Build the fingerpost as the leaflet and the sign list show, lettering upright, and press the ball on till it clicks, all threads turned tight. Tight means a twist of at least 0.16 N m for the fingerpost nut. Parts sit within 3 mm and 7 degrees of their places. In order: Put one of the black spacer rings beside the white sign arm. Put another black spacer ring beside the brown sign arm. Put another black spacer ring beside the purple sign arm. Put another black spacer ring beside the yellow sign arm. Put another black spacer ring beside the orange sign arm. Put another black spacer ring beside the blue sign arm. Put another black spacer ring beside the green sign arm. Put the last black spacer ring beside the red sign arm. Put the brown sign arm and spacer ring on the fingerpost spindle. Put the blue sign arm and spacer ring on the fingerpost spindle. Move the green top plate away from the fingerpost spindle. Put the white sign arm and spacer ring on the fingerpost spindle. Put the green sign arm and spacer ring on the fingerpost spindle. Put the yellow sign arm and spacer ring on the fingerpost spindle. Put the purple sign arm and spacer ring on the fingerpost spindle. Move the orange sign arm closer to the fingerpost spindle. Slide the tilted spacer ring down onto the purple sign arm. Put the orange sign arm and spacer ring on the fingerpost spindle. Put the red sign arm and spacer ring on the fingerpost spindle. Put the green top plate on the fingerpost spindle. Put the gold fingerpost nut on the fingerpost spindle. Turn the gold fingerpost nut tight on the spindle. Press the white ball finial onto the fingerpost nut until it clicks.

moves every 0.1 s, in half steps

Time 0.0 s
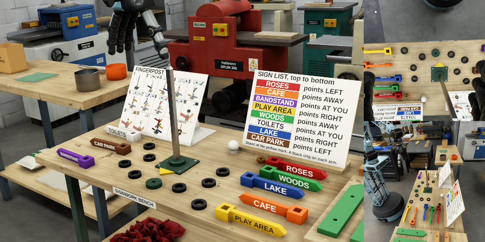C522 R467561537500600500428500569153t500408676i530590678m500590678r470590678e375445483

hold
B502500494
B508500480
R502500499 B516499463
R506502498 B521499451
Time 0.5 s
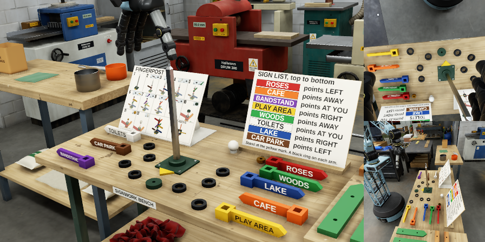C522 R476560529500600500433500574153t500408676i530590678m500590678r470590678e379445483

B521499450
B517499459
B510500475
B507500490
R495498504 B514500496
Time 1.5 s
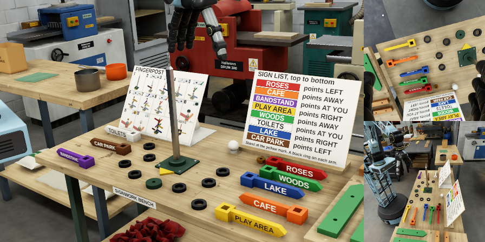C522 R510560526500600501444500583153t500408676i530590678m500590678r470590678e407445492

B558499487
B552499488
B542500491
B528500494
B513500496
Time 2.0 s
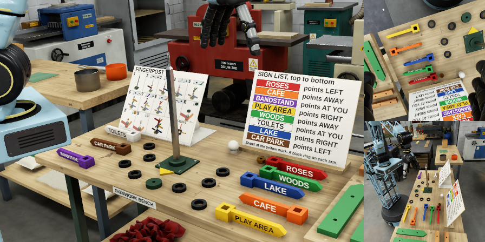C522 R531561532500600500447500585153t500408676i530590678m500590678r470590678e428445503

hold
hold
hold
hold
hold
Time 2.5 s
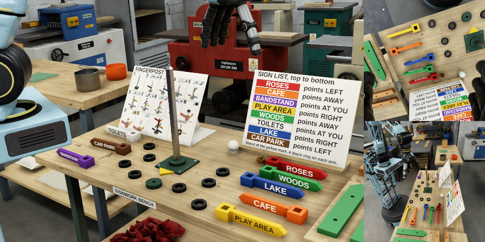C522 R530561532500600500447500585153t500408676i530590678m500590678r470590678e429445503

hold
hold
hold
Ri500505498r500505498
Ri500516492r500516492
Ri500522488r500522488
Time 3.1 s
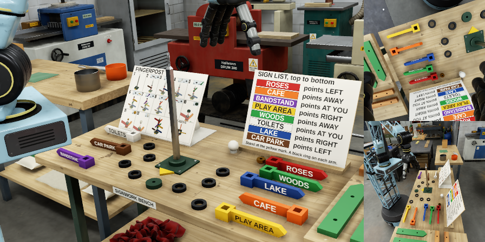C522 R530561532500600500447500585153t500408676i530599674m500590678r470599674e429445503

Ri500523486r500523486
Ri500516489r500516489
Ri500513490r500513490
Ri500509493r500509493
hold
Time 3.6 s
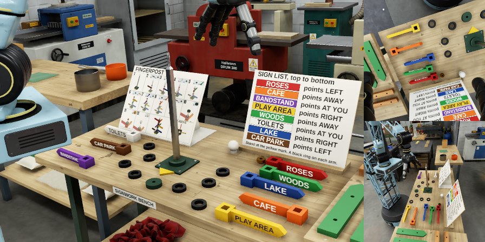C522 R530561532500600500447500585153t500407676i530623658m500590678r470623658e429445503

R498498501t500502500m500499500
R484482508500502500500t500505500i500501499m500495500r500501499
R463466520500504500500t500508500m500492500
R431474539500508500500t500510500m500490500
R405494555500514500500t500511500m500490500
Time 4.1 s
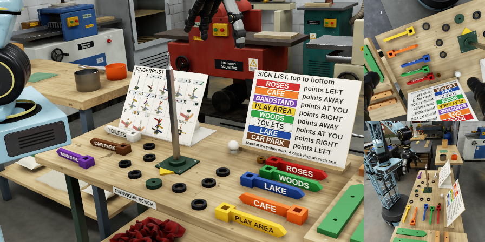C522 R520556537500600500451500587141t500417676i530625657m500580679r470625657e421442503

R393514562500518500500t500509500m500490500
R390522561500520500500t500507499m500490499
R392528558501522502500t500506499m500490499
R394532559501524502500t500506499m500490499
R392534560501524502500t500507500m500489500
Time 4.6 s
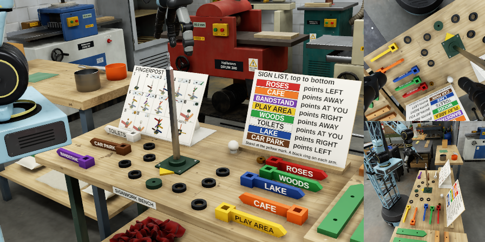C522 R491563553501600500470500596114t500427676i530625657m500565678r470625657e404438503

R394536559501524502500t500508500m500489500
R396544559501526502500t500508500m500488500
R402552558501528502500t500509500m500494500
R412564561501528502500t500509500m500494500
R423574563503526501500t500509500m500496500
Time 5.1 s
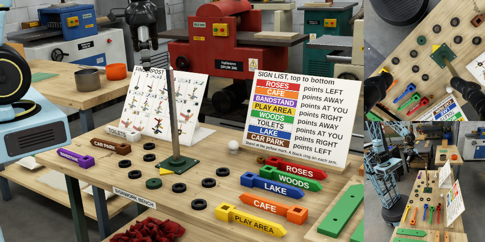C522 R465577568501600499495501600091t500438676i530625657m500552678r470625657e398437505

R439588564503528501500t500509500
R451598563503528501500t500504500m500499500
R468606563503528501500t500504500i500498502m500489499r500498502
R478610562502528499500t500498500i500500501m500499500r500500501
R486612559502528499500t500501500
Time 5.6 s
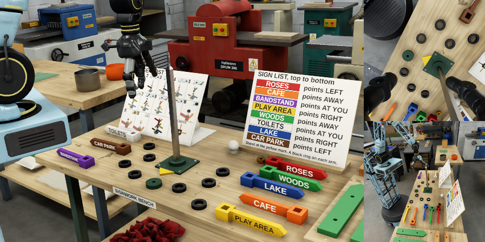C522 R455604585500600499521501598079t500444676i530625657m500546677r470625657e415443521

R491614557502526499500t500504500
R498614556502526499500t500505500
R502616555502526499500i500501499r500501499
R503616554502526499500
R507616553502524499500
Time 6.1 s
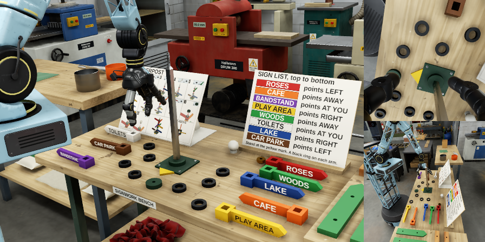C522 R453634599499600499545501590078t500448676i530623658m500549678r470623658e432460550

R508616550501522497500
R510618550503520497500i500502498
R509618548503520497500
R512616543501518497500
R510598533502514499500
